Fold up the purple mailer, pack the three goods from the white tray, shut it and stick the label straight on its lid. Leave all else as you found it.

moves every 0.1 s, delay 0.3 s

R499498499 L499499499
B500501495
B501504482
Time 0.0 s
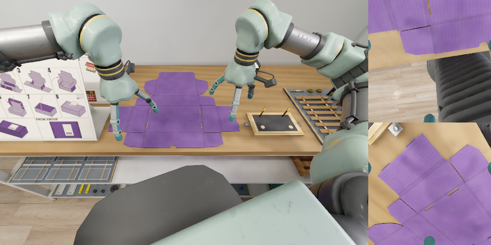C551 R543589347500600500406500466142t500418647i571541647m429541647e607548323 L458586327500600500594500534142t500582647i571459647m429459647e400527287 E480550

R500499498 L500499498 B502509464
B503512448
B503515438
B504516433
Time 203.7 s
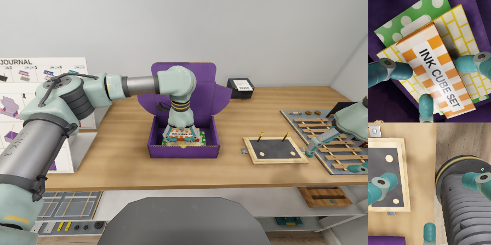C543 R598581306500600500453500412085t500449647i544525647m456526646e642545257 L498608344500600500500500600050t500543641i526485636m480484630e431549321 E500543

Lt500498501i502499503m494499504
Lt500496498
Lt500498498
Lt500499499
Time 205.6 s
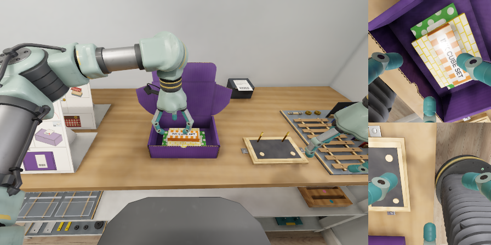C543 R598581307500600500453500412085t500449647i544525647m456526646e642546258 L492588339500600500500500600072t500544646i538478647m462478646e425533318 E500543

R485493509502490505500t500512494i489494494m510494494 L487492501502507495500t500491492i490506486m510506486
R473489520504481510500t500512493i490494493m510494493 L476486503504513489500t500488488i490506487m510506488
R464487528506474513500t500511491i489494489m511494489 L467482505505517486500t500489490i491505491m509505491
R461486530508472514500t500513491i490494491m511494491 L464481505506518485500i491505497m509505497
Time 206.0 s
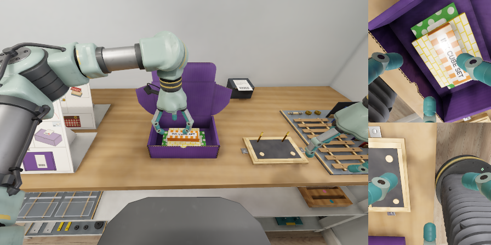C543 R598581307500600500453500412084t500450647i543525647m457525646e642546258 L492588339500600500500500600069t500543645i537478646m463479645e425533318 E500543

R461486530509471514500t500510493i490494493m510494493 L465480505507518485500t500496498i497502499m505503499
R462487529511472514500i491495497m509495497 L466480505508518485500t500497500i496503500m504502500
R463487529512472513500t500502499m505497499 L467480505509518485500t500495500m502501500
R462487529513473513500t500502500m503498500 L466481505510517486500t500503501i494503498m505503498
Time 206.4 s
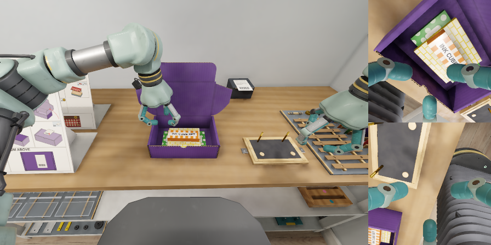C543 R587577315486599504479501402051t500466637i529517636m471517635e640546266 L483583341515599504518493598041t500529633i524486633m476486633e410538314 E500543

R462486530514474512500t500500502i499500500m500499500 L466481505511517486500t500497500i498501500m501500500e467529479
R461486530516474512500t500501499i494496497m506496497 L466481505512517486500t500496498i495502498m504502498
R462487530517475512500t500504499i500499500m501500500 L466481506512516486500t500496499i501499501m499499501
R462487530518475512500t500505497i496497498m504498498 L467481508513515487500
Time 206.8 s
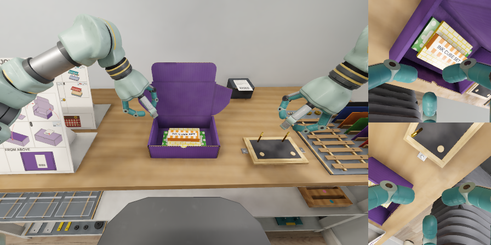C543 R573573326467594509513514402034t500473633i520512633m479512633e635550276 L472576343534593509536478590032t500525633i520489632m480489632e394547306 E500543

R464488532518477511500t500503500i502502501m498501501 L471484514513514488500m498499501
R466489534518480510500i502502501m498501501 L476487521511512490500
R474493540514485507500 L485492529508508493500
R482496545510490505500 L493496535
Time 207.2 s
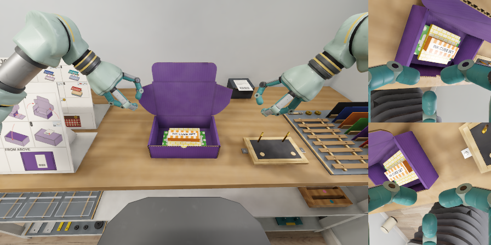C543 R559568338450586513539536415027t500476632i518510632m482511631e628556287 L461569346552584514548458577028t500523632i519489632m481489632e385556298 E500543

R490500548 L500499537502502499500
R494501546 L502500535
R497501531 L502500524
R499499514
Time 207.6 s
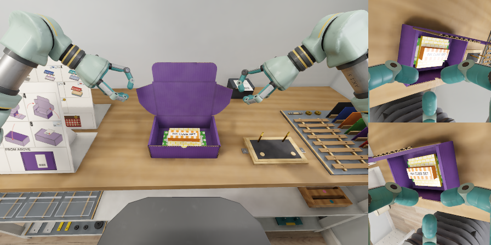C543 R548565354438577516551555434029t500477633i520512632m480511632e615562300 L454566357562577516551445566029t500523632i519488633m481489632e387560300 E500543

hold
hold
hold
hold
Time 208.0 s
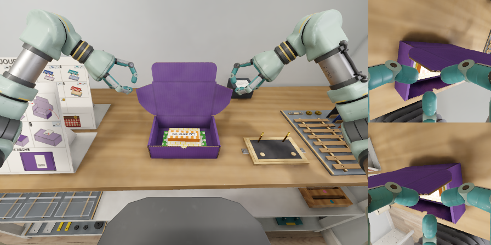C543 R547566364438577516551555434030t500477633i520512632m480511632e610562304 L455566365562577515552445565029t500523632i519488633m480489632e391559303 E500543

R500500500
L501499499
L501499499
hold
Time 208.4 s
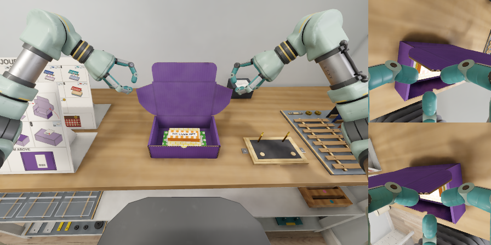C543 R547566365438577517551555434030t500477633i520512632m480511632e610562304 L455566365562577516552445565029t500523632i519488633m480489632e391559303 E500543

L501499499
hold
hold
hold
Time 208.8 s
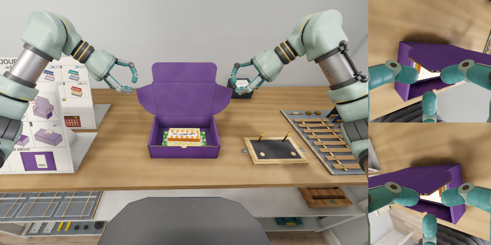C543 R547566365438577517551555434030t500477633i520512632m480511632e610562304 L455566365562577516552445565029t500523632i519488633m480489632e391559303 E500543

R493507500 L507507500
R487515502 L514515501
R484518503 L517519502
R486515503 L514516502
R489512502 L512512502
R490510501 L510510501
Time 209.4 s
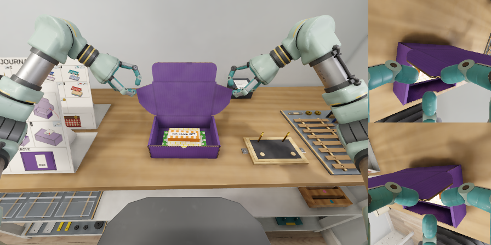C543 R544570366438577517551555434030t500477633i520512632m480511632e609564305 L458570366562577516552445565029t500523632i519488633m480489632e392561304 E500543

R493506500 L507506500
hold
L501500499
hold
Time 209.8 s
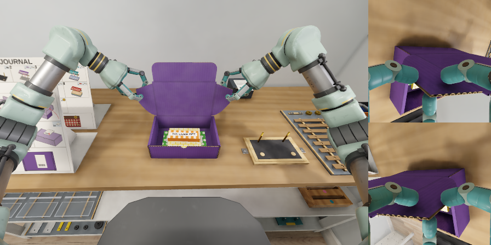C543 R540575367438577517551555434030t500477633i520512632m480511632e606568306 L462575367562577516552445565029t500523632i520488633m480489632e395566305 E500543

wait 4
R501499498 L500498498
hold
hold
hold
Rt500505500i497498500m503498500 Lt500495500i496502500m503502500
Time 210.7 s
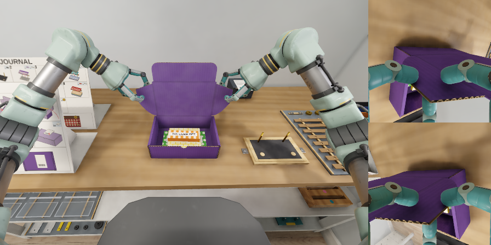C543 R540575367438577517551555434030t500477633i520512632m480511632e606568306 L463575367562577516552445565029t500523632i520488633m480489632e395566305 E500543

Ri496497500m504498500 Li496503500m504502500
Rt500505500m504498500 Lt500495500i495503499m504502500
Rt500504500i496498500m504498500 Lt500496500i495503499m504502500
Rt500503500i496498500m504498500 Li495503500m504503500
Rt500503500i496498500m504498500 Lt500497500i496502500m504503500
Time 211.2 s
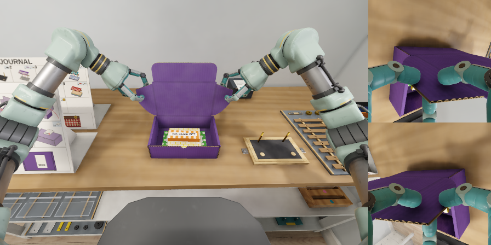C543 R540575366438577517551555434023t500482633i517510633m483510632e606568306 L463575367562577516552445565022t500519632i517490633m483490632e395566305 E500543

Rt500504500i496498500m504497500 Lt500496500i496502500m504503500
Rt500504500i496498500m504497500 Lt500496500i495502500m504502500
Rt500504500i495498500m504497500 Lt500496500i495502500m504502500
Rt500505500i495497500m500501500 Lt500496500i495503499m500500499
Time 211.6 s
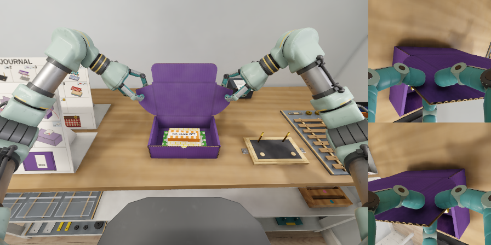C543 R540575366438577517551555434014t500486633i513507633m487508632e606568306 L463575367562577516552445565013t500515632i512493633m488493633e395566305 E500543

Rt500505500i495497499m499501500 Lt500496500i494503499m499499499
Rt500505500i494497499 Lt500495500i494503499
Rt500500499i498500498m502499499 Lt500495500
Rt500504496i492496493m509495494 Lt500499498i496501496m504502498
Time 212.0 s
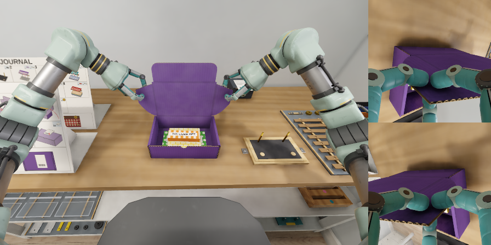C543 R540575366438577517551555434005t500491633i510505634m489506633e606568306 L462575367562577516552445565005t500509632i509496634m489494633e395566305 E500543

Rt500509491i485492486m516491487 Lt500500498i497501496
Rt500513489i481490482m519489483 Lt500498498i495503496m505503498
Rt500512490 Lt500492495i488506491m511506493
Ri483491484m519489484 Lt500487491i482509485m517510487
Rt500512491 Lt500486489i480511481m520511483
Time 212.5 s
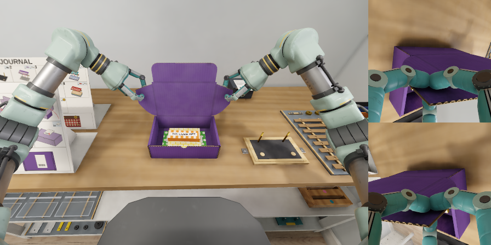C543 R540575366438577517551555434001t500494631i507503632m490506632e606568306 L463575367562577516552445565003t500507632i507497633m489493632e395566305 E500543

hold
hold
R500498495501509500500 L499498495501491500500
R500498490502517500500t500513490 L499498490502483500500
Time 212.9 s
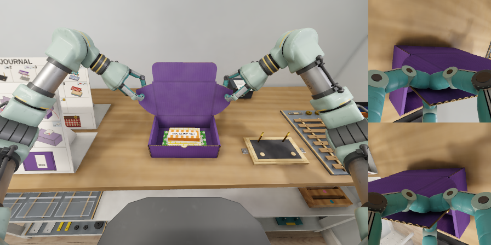C543 R540575366438577516551555434001t500494631i506503632m490506632e606568306 L463575367562577516552445565000t500506632i506497633m489494632e395566305 E500543

R500498486503523501500 L500498486503477499500
R499499485503524501500 L500498485503476499500
R498499486503524501500 L501499486503475499500
R497500487503524501500 L502500487503476499500
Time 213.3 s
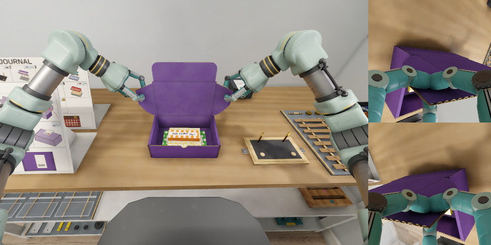C543 R539575365441576525543556429001t500494631i506503632m490506633e608569304 L463575365560577524544444570000t500506632i506498633m489494632e393567303 E500543

R497500488503523501500 L503500487503476499500
R496500487503523501500 L503500487503476498500
R496499488503523501500 L504499487503476498500
R495500488503523502500 L505499488503477498500
